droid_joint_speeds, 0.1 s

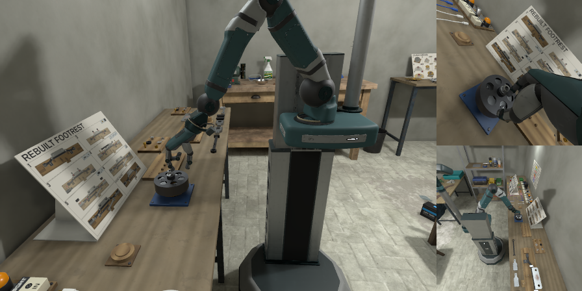R joints 75 28 125 -11 0, 204 -477 106, 0 0 -100, 26 -97 0, 22, tips 15 21 124, 14 71 125, 7 44 74. Torso joints 699. Base. Camera 966 -263 508, -92 -9 -39, -8 100 -4

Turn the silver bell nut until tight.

[-0.04, -0.02, 0.03, -0.01, 0.03, 0.80, 0.000, 0.000, 0.000, 0.005, 0.009, -0.004, 0.000, 0.000, 0.000, 0.000, 0.000, 0.000, 0.00]
